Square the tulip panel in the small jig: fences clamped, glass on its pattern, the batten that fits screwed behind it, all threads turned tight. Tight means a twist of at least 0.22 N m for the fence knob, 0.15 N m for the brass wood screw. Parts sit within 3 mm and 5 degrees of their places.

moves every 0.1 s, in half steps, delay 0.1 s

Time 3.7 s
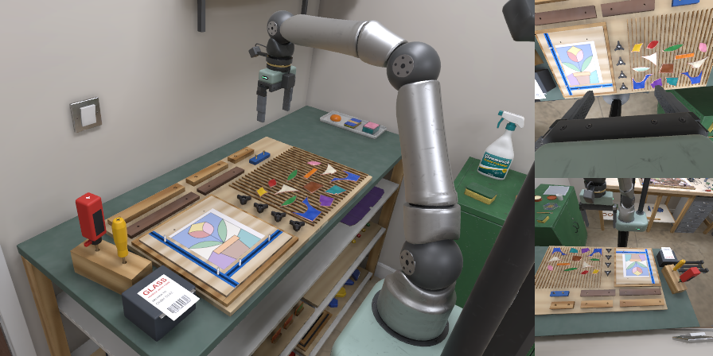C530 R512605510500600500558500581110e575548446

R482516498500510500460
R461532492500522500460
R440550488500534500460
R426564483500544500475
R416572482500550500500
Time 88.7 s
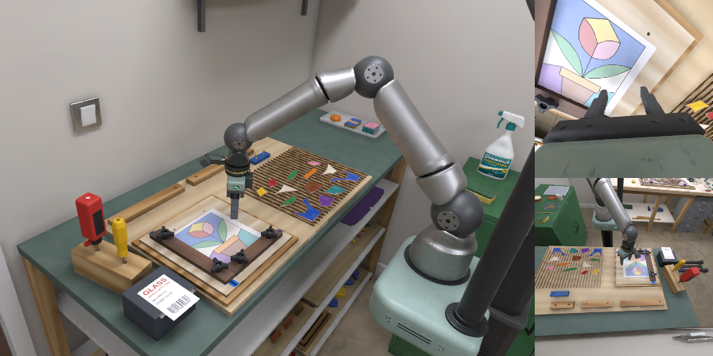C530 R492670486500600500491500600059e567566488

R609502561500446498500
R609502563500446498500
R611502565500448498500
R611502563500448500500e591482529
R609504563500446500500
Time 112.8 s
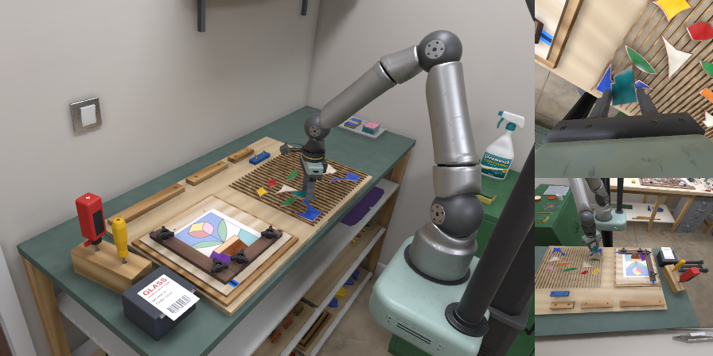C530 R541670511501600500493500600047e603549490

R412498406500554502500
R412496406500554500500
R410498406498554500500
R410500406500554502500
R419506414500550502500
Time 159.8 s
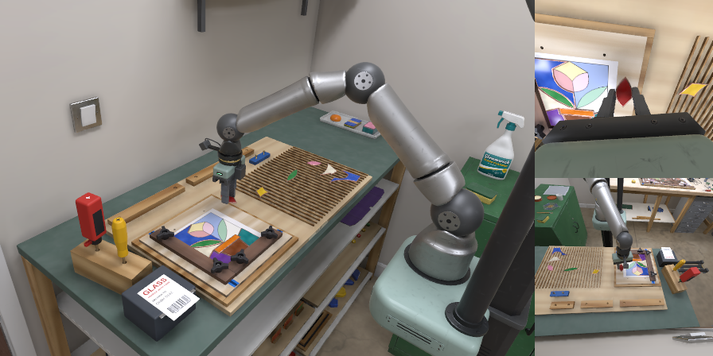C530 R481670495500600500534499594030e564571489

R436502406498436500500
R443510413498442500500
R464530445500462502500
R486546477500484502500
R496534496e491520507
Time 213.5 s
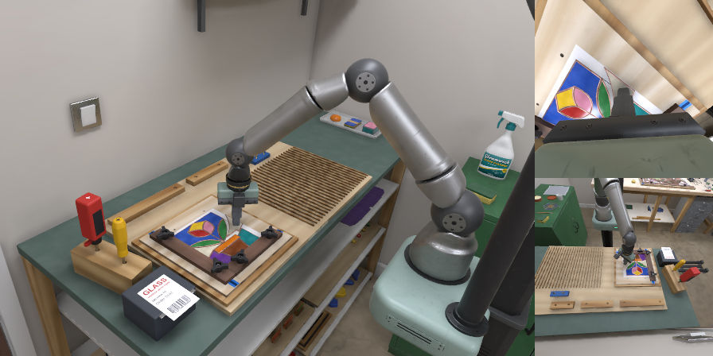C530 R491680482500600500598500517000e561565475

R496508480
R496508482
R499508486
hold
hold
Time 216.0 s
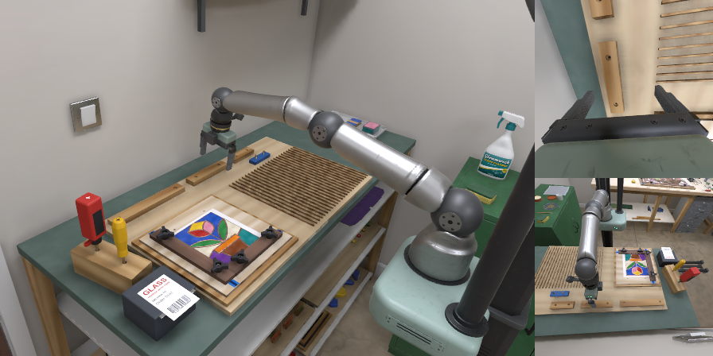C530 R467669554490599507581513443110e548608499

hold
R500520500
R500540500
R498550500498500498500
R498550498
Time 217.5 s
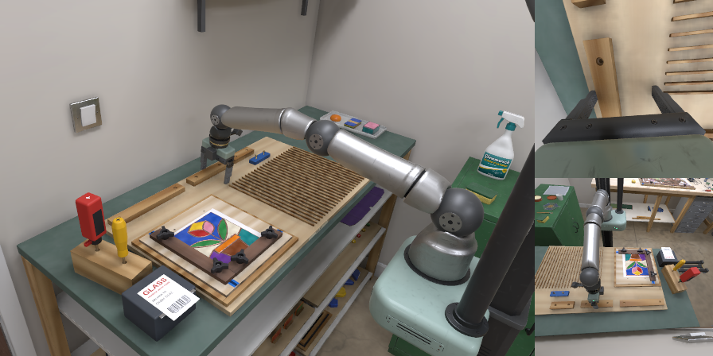C530 R466683553490599507581512443084e547614500

hold
R506500495498500496468
R517500488495500492500
R524500483493500489500
R526498481491500487500
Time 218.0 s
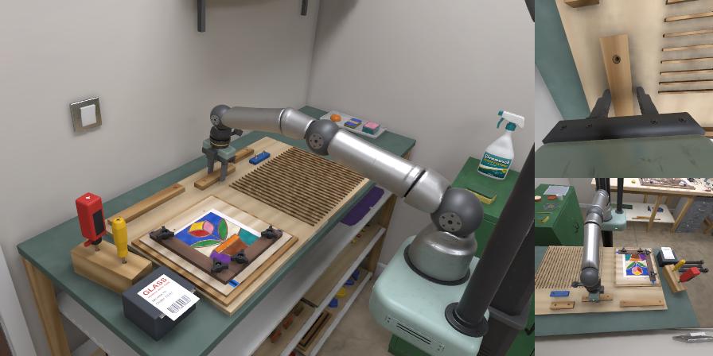C530 R469683552494600504582507443046e547614500

R521500486493500491500
hold
R504500498
hold
R500500500500500498460
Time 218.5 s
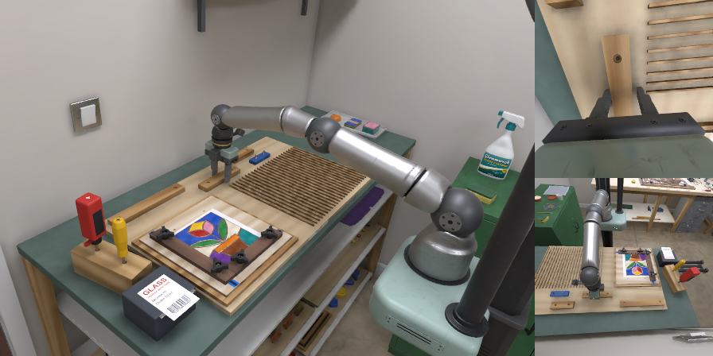C530 R472684549500600501582501443046e547612500

R500500500500500498460
R498502500500500500460
R500500500500500500490
R500500500500500500490
R500500500500500500490
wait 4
R500472498
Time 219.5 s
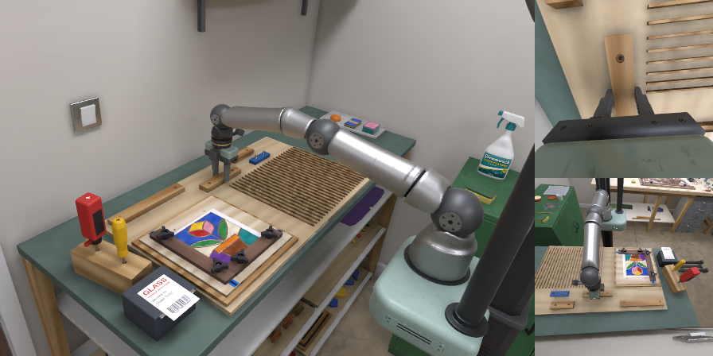C530 R472683549500600501582500443037e547613500

R497444492
R490438463
R483452427
R476470402
R475490392
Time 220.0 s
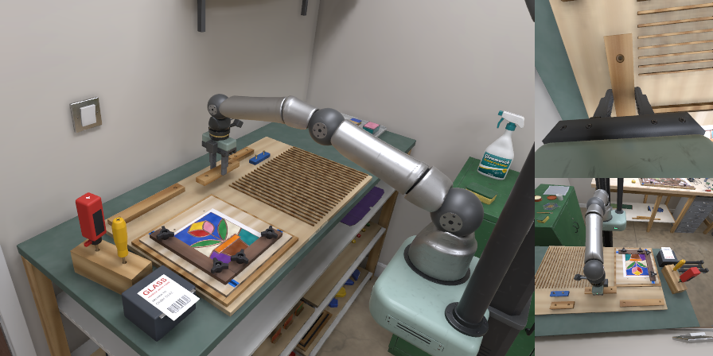C530 R470672541500600501582500443037e547602495

R473500388
R473500388e493464454
R473500388
R473500390
R473500390
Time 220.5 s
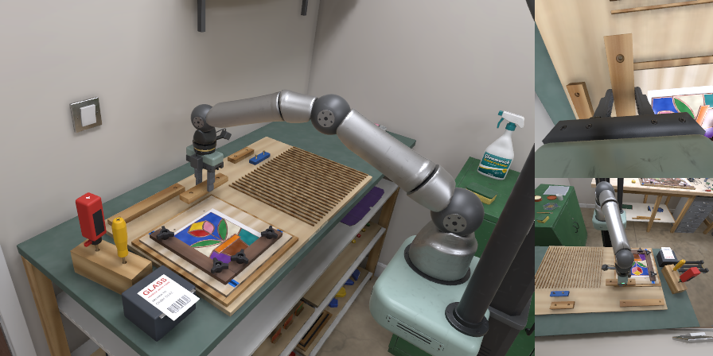C530 R462671507500600501582500443037e544588478

R476504396
R482516421
R489526451498500500500
R494518479
R497506494
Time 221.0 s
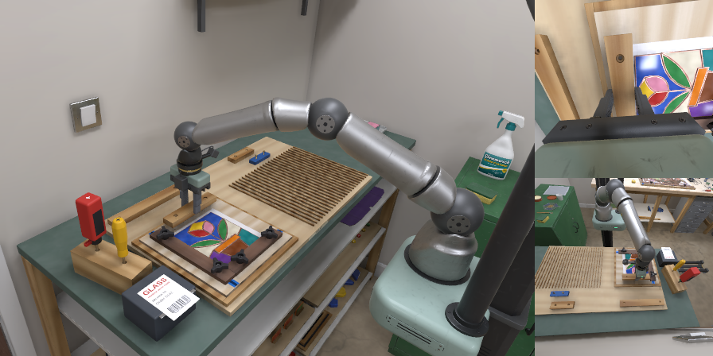C530 R457674486501600500582500443037e541588469

R500500500
hold
R500502500
R500508500
R500516498
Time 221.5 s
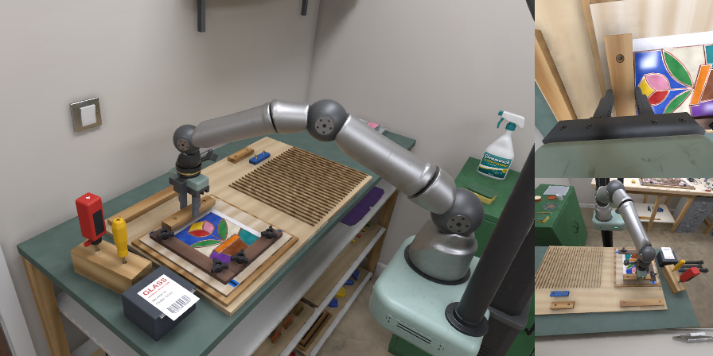C530 R457675485500600500582500443037e541589469

R500518498
R500514496
R500508496
R502504496
hold
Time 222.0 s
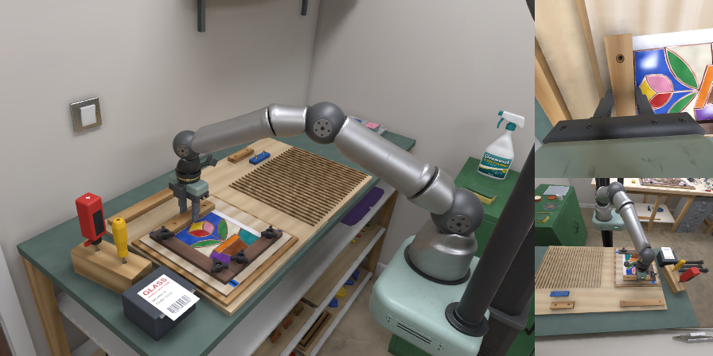C530 R457679484500600500582500443037e540590469

hold
hold
R500500500500500500510
R500500500500500500509
hold
hold
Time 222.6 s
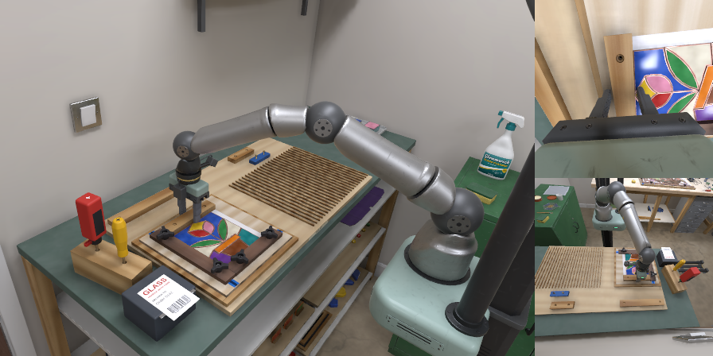C530 R457679484500600500582500443046e540590469

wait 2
R502470504
R505442514500494500474
R521448550500478500500
R539472591502462500500
R547490610502454500500
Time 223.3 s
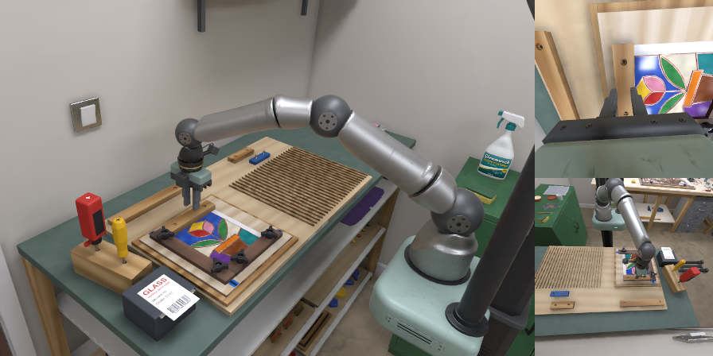C530 R459670489500600501586500449020e543585471

R549496612502452498500
R550500614504452498500e532498563
R548500614504452500500e534500563
R548498614502452500500e534504561
R547500612502450500500
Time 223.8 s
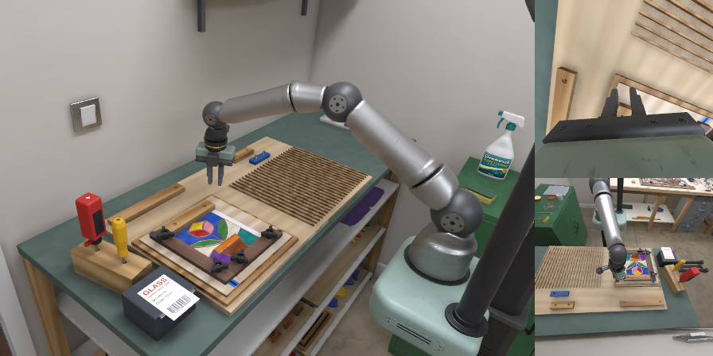C530 R472669520500600504600500493020e553583488

R547502612504450500500
R547500612504452500500
R547500612502452502500
R550500614502452502500
R548500614504452502500
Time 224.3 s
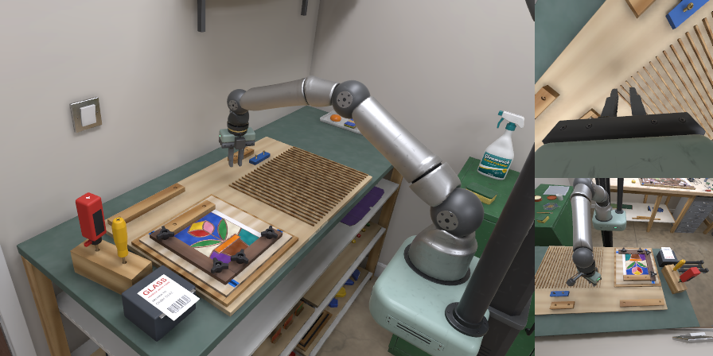C530 R486669552498600505592500539020e562586503

R545500612504450502500
R547500612502450502500
R545504606502454502500
R532520577502466502500
R519534546502480500500
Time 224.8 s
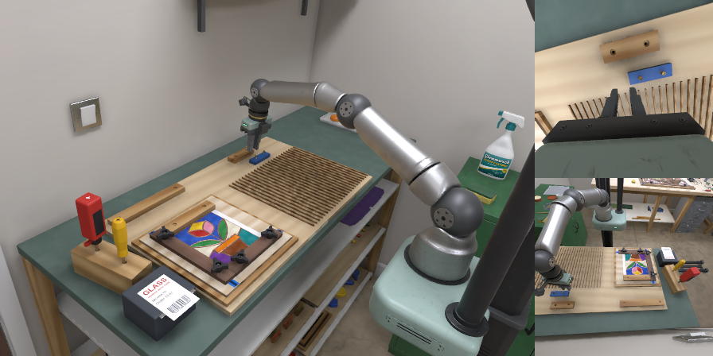C530 R499669583493600506565500576020e568601518

R508524521502490500500
R503510506
hold
hold
R496522502
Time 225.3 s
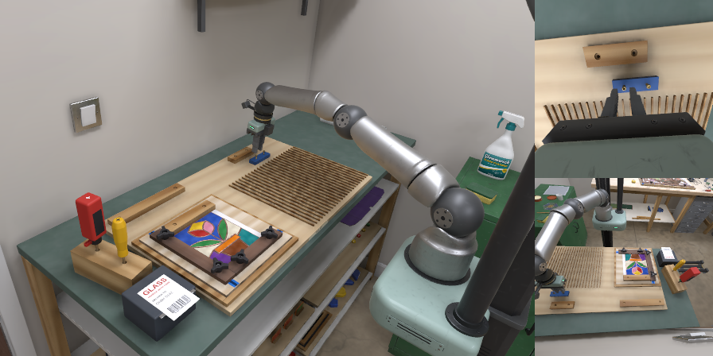C530 R502674589492600506557500582020e568609520

R496542502
R498534500
R500510500
R500500500
hold
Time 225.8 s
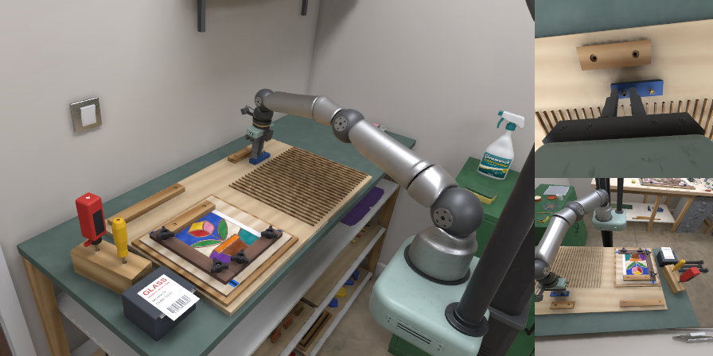C530 R501680590492600506557500582020e568612521

R500500500500500500480
hold
R500500500
hold
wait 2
R500476500
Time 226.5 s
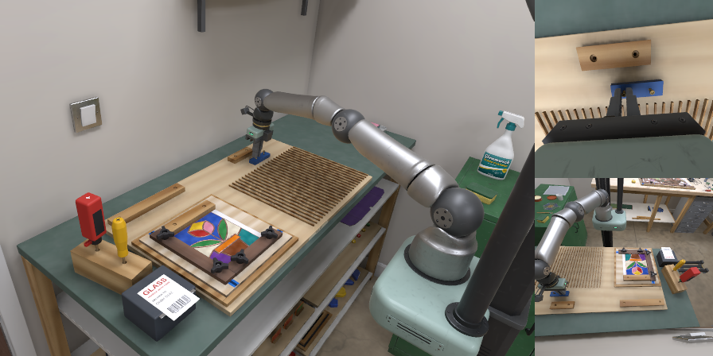C530 R501680590492600506557500582008e568613521

R498452496
R490438477
R479440454
R464460421e508420475
R453488394
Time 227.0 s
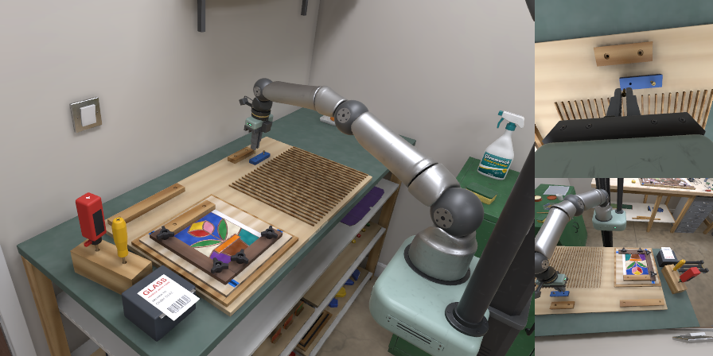C530 R499668585492600506557499582008e568603518

R448500383
R448500381
R446500383
R446502383
R446502381
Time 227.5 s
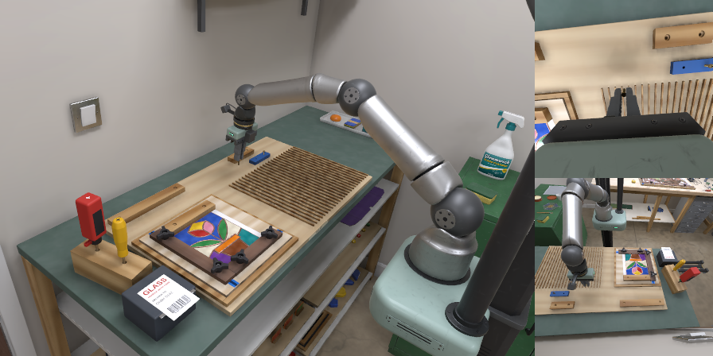C530 R485666553492600506557499582008e565585506

R448500383
R448500383
R446500383e469496455
R446500383
R448500385
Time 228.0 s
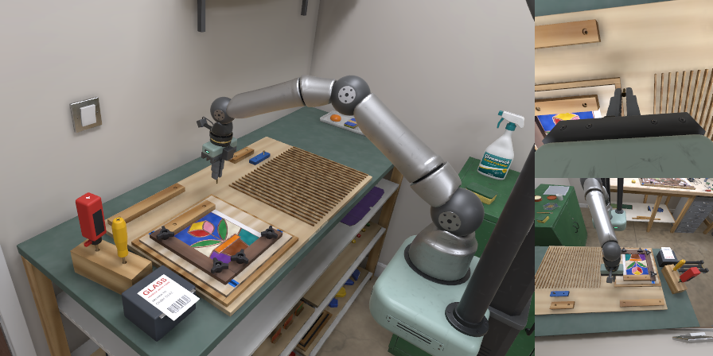C530 R470666520492600506557499582008e557580492

R446500381
R446500383
R448500385
R451502388
R459512410
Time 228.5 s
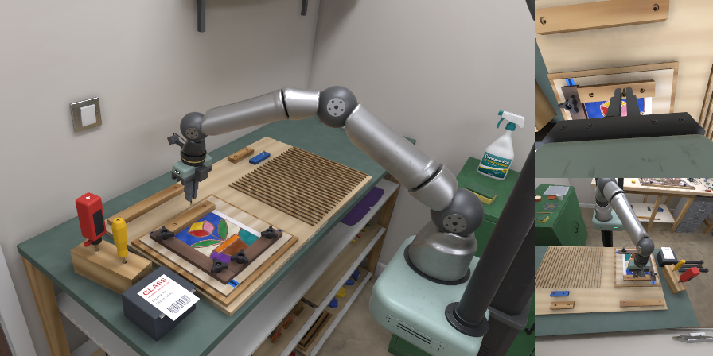C530 R455666487492600506557499582008e546584476

R472520437
R487514469
R495504492
hold
R500500500
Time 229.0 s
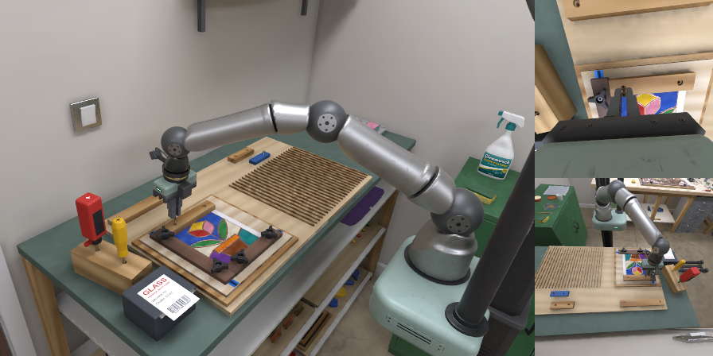C530 R448669473492600506557500582008e541589468

hold
R500502500
R498506500
R498510500
R498510500
R500508500
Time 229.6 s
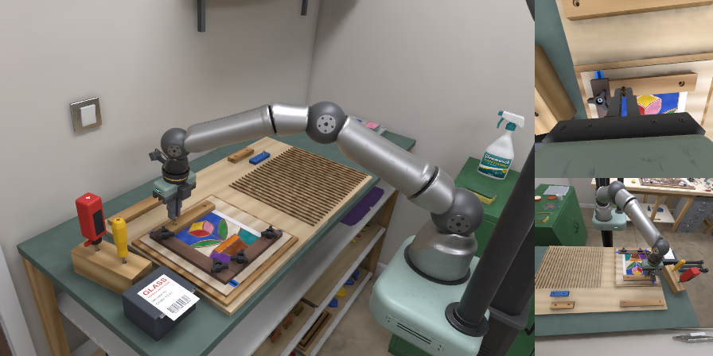C530 R448671472492600506557500582008e540590468

R500508500
R500510500
R500512500
R500510500
R500510500
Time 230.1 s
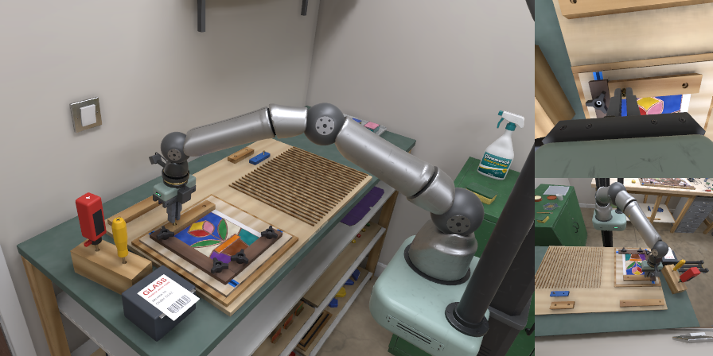C530 R448673472492600506557500582008e540591468

R500512500
R500510500
hold
hold
R502500500500500500511
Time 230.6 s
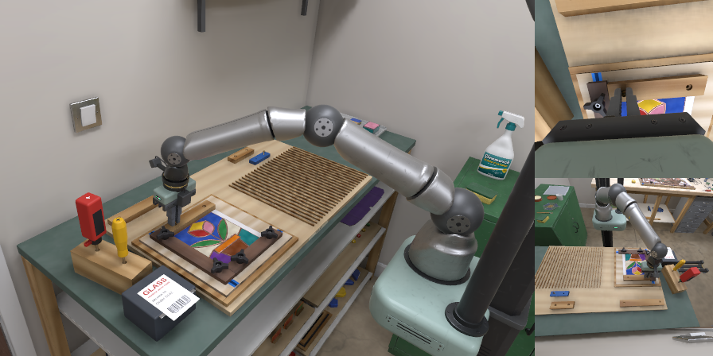C530 R448676472492600506557500582008e539592468

hold
R500500500
hold
hold
hold
R505474510
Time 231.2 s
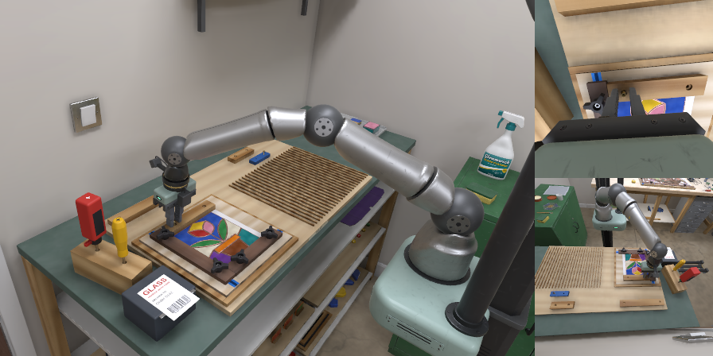C530 R448676472492600506557500582019e539592468

R513452527
R530462561e530466539
R543488592500500502500e538466557
R551500607e542468558
R553500607e540476556
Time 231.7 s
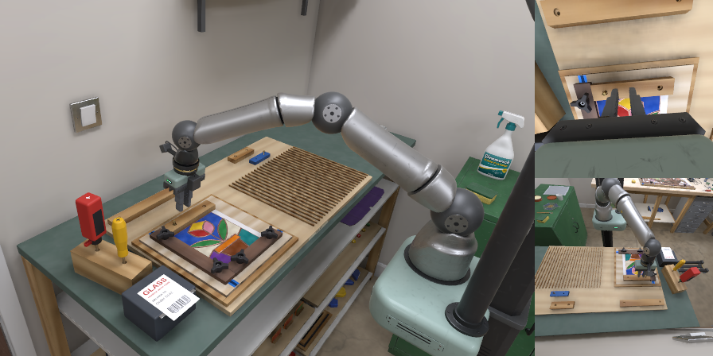C530 R454669485491599506557500582019e546585475

R551500607502500500500e540482554
R551500609502500502500
R551498607
R553500607
R551500607502500500500
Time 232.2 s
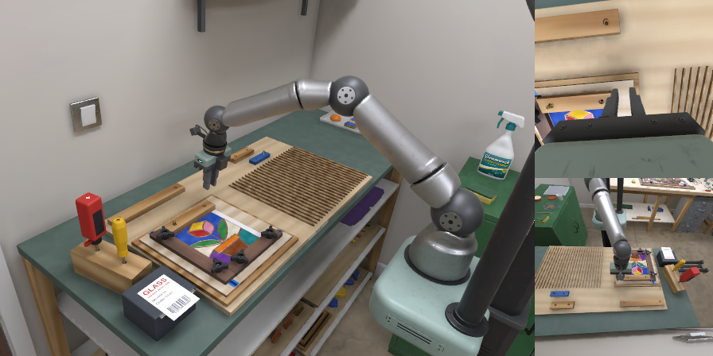C530 R469669515490599507557500582019e557579490

R551498607502500502500
R553498609
R553500609
R551502607502500502500
R551500607
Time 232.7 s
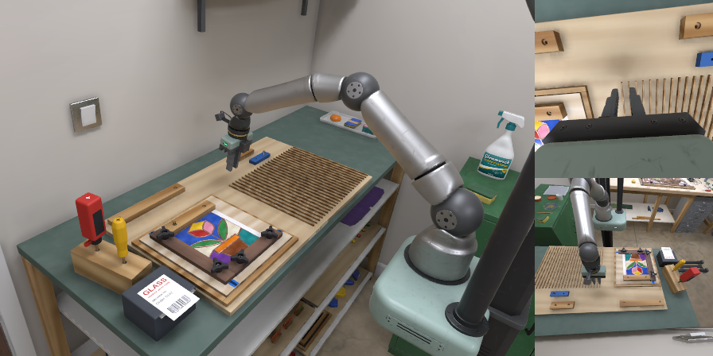C530 R483668546489599508557500582019e566581503

R553498609e531530549
R551500609
R551502609502500502500
R551500607
R553500607
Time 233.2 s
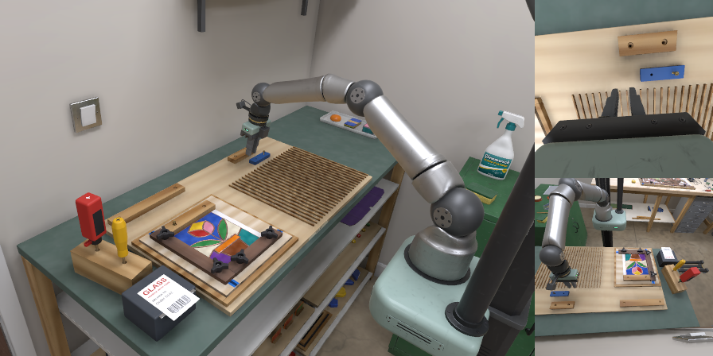C530 R498669576488599509557500582019e574590516

R548504602500500502500
R536520575
R523534546
R508524521
hold
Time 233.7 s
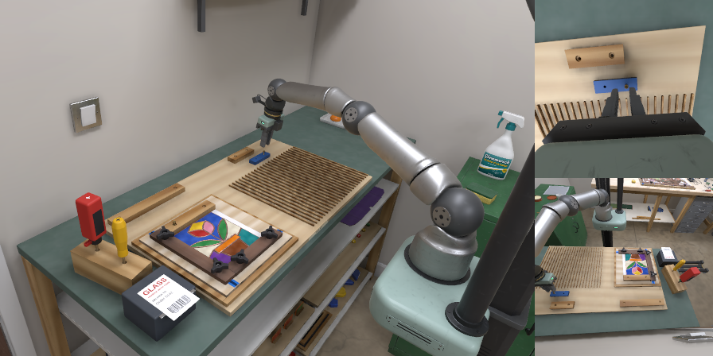C530 R509673600487599509557501582019e574610525

R498498500502500500500
hold
R500506500
R498526500
R494544501
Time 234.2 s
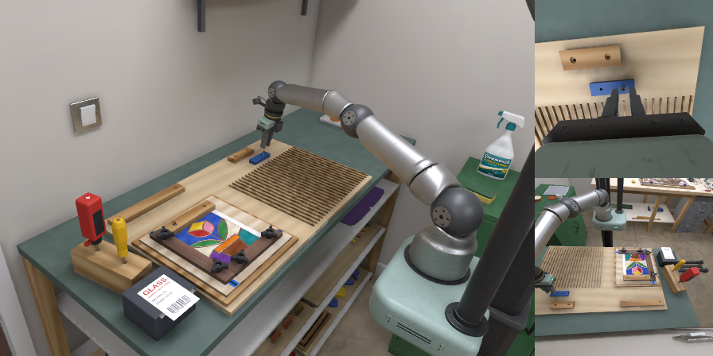C530 R509674600487599509557500582019e574610525

R494534501
hold
R502500500
R500502500500500500481
hold
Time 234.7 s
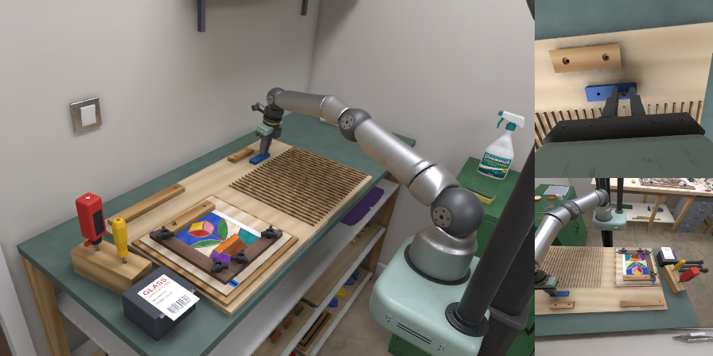C530 R509680600487599510557500582019e573613525

hold
hold
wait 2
R500476500
R500452496
R492436479
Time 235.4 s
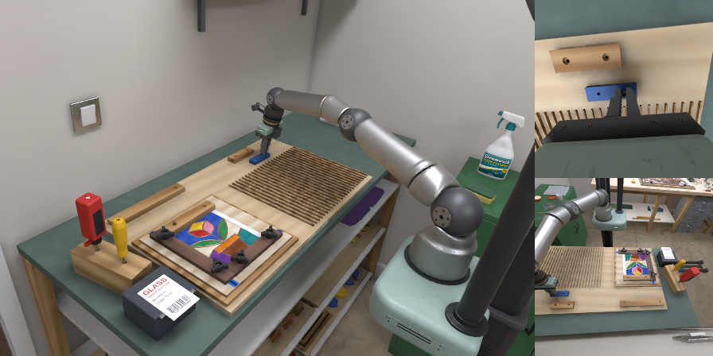C530 R508678600487599510557500582008e573612525

R481438456
R466460423
R455486394e509412465
R450500380
R452500380
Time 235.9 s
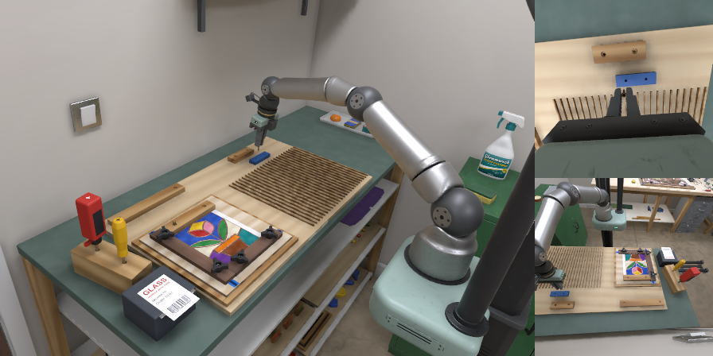C530 R501666584487599510557499582008e575592518

R452500382
R450500382
R450500382
R450500380
R450500382
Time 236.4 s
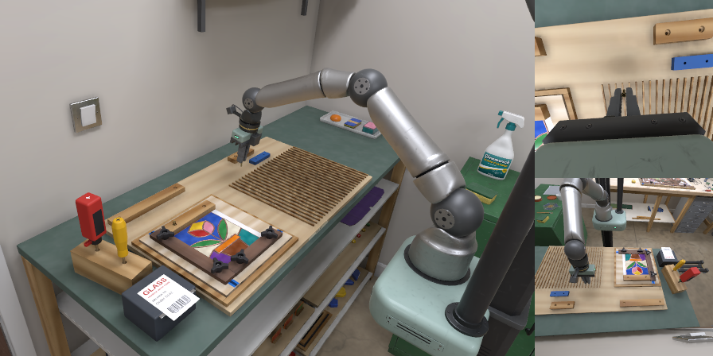C530 R488666550487599510557500582008e570578505

R450500382e473482452
R452502382e471488455
R450500382e469492449
R450500382e467496447
R453502388e467502449
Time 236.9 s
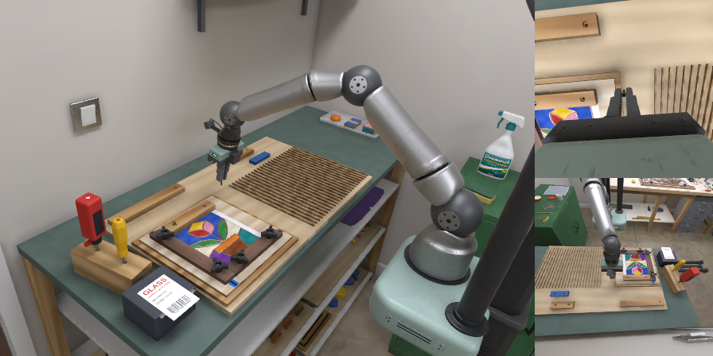C530 R474666517487599510557500582008e562573490

R465512415e472508463
R477522446
R487516475
hold
hold
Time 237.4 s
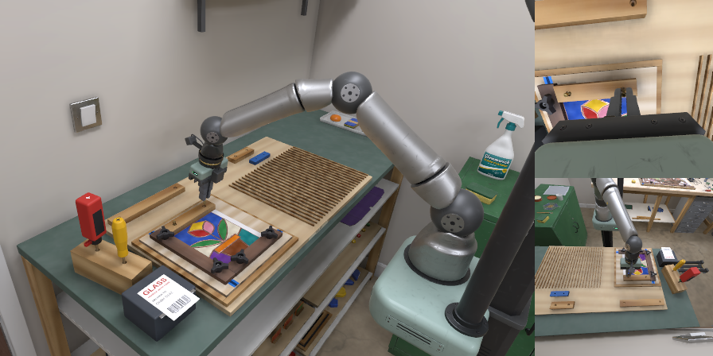C530 R465670497487599510557500582008e555575481

hold
hold
R500504498
R500508498
R500510500
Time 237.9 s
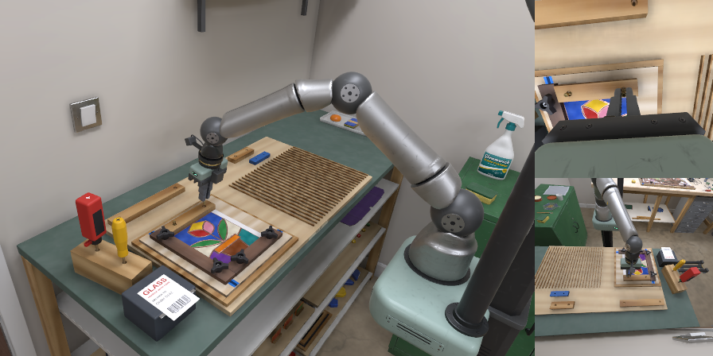C530 R465670497487599509557500582008e555575481

R500508500
R500510500
R500510500
R500510500
R500510500
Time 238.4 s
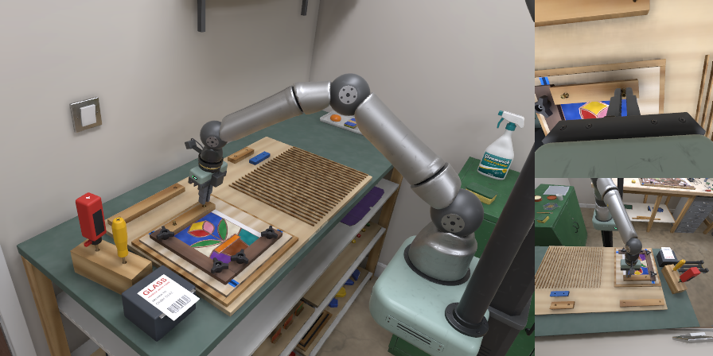C530 R465673497487599509557500582008e554576481

R500510500
R500510500
R500510500
R500510500
hold
